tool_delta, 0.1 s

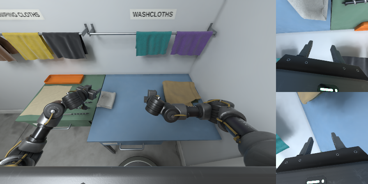R 80 541 409, 0 65 76, -4 76 -65, 61. L -300 521 465, 13 50 85, -95 -20 26, 61. Base. Head 0 50. Camera 1486, 0 77 64, 100 0 0

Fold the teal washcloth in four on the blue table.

R487463514500490492504 L470480515489497519504 B500500500
